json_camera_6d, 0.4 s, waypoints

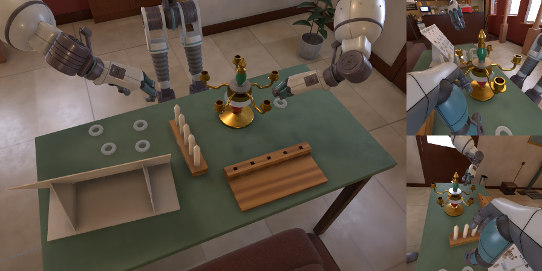R -209 -136 967, 7 32 94, 98 15 -12, 53, tips 22 21 153, 34 94 155, 9 95 155. L 309 -159 1121, -18 20 96, 95 -23 22, 34, tips 22 -21 139, 23 -96 141, 8 -54 93. Base. Camera 941, 0 -62 -79
{"right": {"position": [-0.209, -0.136, 0.967], "rotation": [0.178, -0.935, 0.308, 0.982, 0.146, -0.124], "gripper": 0.053, "thumb": [0.022, 0.021, 0.153], "index": [0.034, 0.094, 0.155], "middle": [0.009, 0.095, 0.155]}, "left": {"position": [0.309, -0.159, 1.121], "rotation": [-0.265, -0.953, 0.149, 0.948, -0.229, 0.222], "gripper": 0.034, "thumb": [0.022, -0.021, 0.139], "index": [0.023, -0.096, 0.141], "middle": [0.008, -0.054, 0.093]}, "base": [0.000, 0.000, 0.000]}

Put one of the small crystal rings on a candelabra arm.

{"right": {"position": [-0.209, -0.136, 0.967], "rotation": [0.178, -0.935, 0.307, 0.982, 0.146, -0.123], "gripper": 0.054, "thumb": [0.022, 0.020, 0.153], "index": [0.034, 0.094, 0.155], "middle": [0.009, 0.095, 0.155]}, "left": {"position": [0.329, -0.170, 1.262], "rotation": [-0.567, -0.812, -0.137, 0.694, -0.561, 0.451], "gripper": 0.035, "thumb": [0.023, -0.020, 0.140], "index": [0.023, -0.096, 0.141], "middle": [0.008, -0.055, 0.093]}, "base": [0.000, 0.000, 0.000]}
